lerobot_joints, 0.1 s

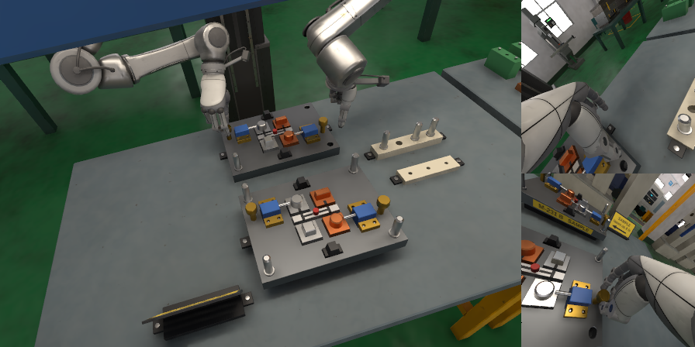R joints 39 41 -104 136 -1 -111 131, 353 -141 75, -1 0 -100, 92 -39 -1, 11, tips 16 34 133, 28 71 136, 5 52 129, -11 46 60. L joints 77 40 -103 108 106 -82 -130, 454 176 102, -1 0 -100, 90 -44 -1, 50, tips 11 -6 134, 16 -98 136, 6 -47 80, -11 -43 71. Torso joints 871. Base. Camera 1077 -161 643, -67 9 -74, 26 96 -11
{"right_j1.pos": 38.6, "right_j2.pos": 41.1, "right_j3.pos": -104.3, "right_j4.pos": 136.3, "right_j5.pos": -0.8, "right_j6.pos": -111.3, "right_j7.pos": 130.8, "right_grip.pos": 11, "right_thumb_x.pos": 15.9, "right_thumb_y.pos": 34.0, "right_thumb_z.pos": 132.9, "right_index_x.pos": 27.7, "right_index_y.pos": 71.1, "right_index_z.pos": 136.1, "right_middle_x.pos": 5.4, "right_middle_y.pos": 52.1, "right_middle_z.pos": 129.4, "right_ring_x.pos": -10.8, "right_ring_y.pos": 46.4, "right_ring_z.pos": 59.9, "left_j1.pos": 77.5, "left_j2.pos": 40.2, "left_j3.pos": -102.5, "left_j4.pos": 107.7, "left_j5.pos": 106.5, "left_j6.pos": -81.7, "left_j7.pos": -129.7, "left_grip.pos": 48, "left_thumb_x.pos": 11.3, "left_thumb_y.pos": -6.3, "left_thumb_z.pos": 134.1, "left_index_x.pos": 16.5, "left_index_y.pos": -97.7, "left_index_z.pos": 136.0, "left_middle_x.pos": 6.4, "left_middle_y.pos": -46.8, "left_middle_z.pos": 80.1, "left_ring_x.pos": -10.7, "left_ring_y.pos": -43.2, "left_ring_z.pos": 70.9, "t1.pos": 870.9, "forward.pos": 0.0, "left.pos": 0.0, "turn_left.pos": 0.0}

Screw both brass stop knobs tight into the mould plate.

{"right_j1.pos": 38.9, "right_j2.pos": 40.7, "right_j3.pos": -104.1, "right_j4.pos": 136.2, "right_j5.pos": -0.7, "right_j6.pos": -111.2, "right_j7.pos": 130.7, "right_grip.pos": 27, "right_thumb_x.pos": 14.9, "right_thumb_y.pos": 26.0, "right_thumb_z.pos": 132.9, "right_index_x.pos": 26.7, "right_index_y.pos": 79.1, "right_index_z.pos": 135.1, "right_middle_x.pos": 6.4, "right_middle_y.pos": 73.1, "right_middle_z.pos": 133.4, "right_ring_x.pos": -10.8, "right_ring_y.pos": 44.4, "right_ring_z.pos": 64.9, "left_j1.pos": 76.9, "left_j2.pos": 45.0, "left_j3.pos": -102.4, "left_j4.pos": 104.9, "left_j5.pos": 108.8, "left_j6.pos": -81.1, "left_j7.pos": -131.5, "left_grip.pos": 38, "left_thumb_x.pos": 13.3, "left_thumb_y.pos": -16.3, "left_thumb_z.pos": 134.1, "left_index_x.pos": 16.5, "left_index_y.pos": -91.7, "left_index_z.pos": 135.9, "left_middle_x.pos": 6.9, "left_middle_y.pos": -47.4, "left_middle_z.pos": 80.8, "left_ring_x.pos": -10.7, "left_ring_y.pos": -43.2, "left_ring_z.pos": 70.9, "t1.pos": 870.6, "forward.pos": 0.0, "left.pos": 0.0, "turn_left.pos": 0.0}
